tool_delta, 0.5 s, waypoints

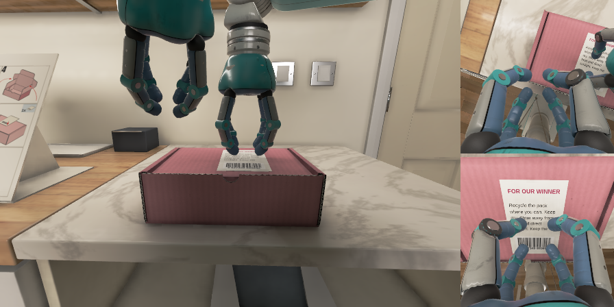R 25 60 303, 0 100 2, 68 1 -73, 40, tips 0 -27 123, 26 0 123, 0 26 123, -26 0 123. L -77 -6 246, -23 85 48, 54 -30 79, 23, tips 0 19 123, 18 0 123, 0 -18 123, -19 0 123. Base. Head 4 14. Camera 161, 0 24 97, 100 0 0

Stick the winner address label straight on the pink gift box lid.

R485514510501501500501t500500500i501500500m500500500r500500500 L549485511508493500500t500500500i501500500m500499500r500500501 B500500500
